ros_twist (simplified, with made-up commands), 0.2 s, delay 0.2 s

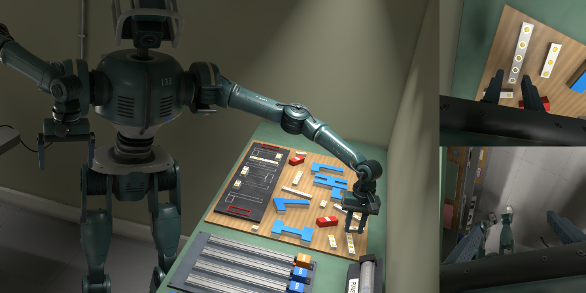R 408 -265 287, 0 0 -100, 0 -100 0, 110. L 497 611 60, -2 1 -100, -41 -91 0, 31. Base. Camera 1732 -372 977, -84 34 -42, 32 94 12

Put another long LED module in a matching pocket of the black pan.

right_twist: {linear: {x: 0.000, y: 0.000, z: 0.000}, angular: {x: 0.00, y: 0.00, z: 0.00}}
right_gripper: {position: 0.110}
left_twist: {linear: {x: 0.000, y: 0.000, z: 0.000}, angular: {x: 0.00, y: 0.00, z: 0.00}}
left_gripper: {position: 0.031}
cmd_vel: {linear: {x: 0.000, y: 0.000}, angular: {z: 0.00}}
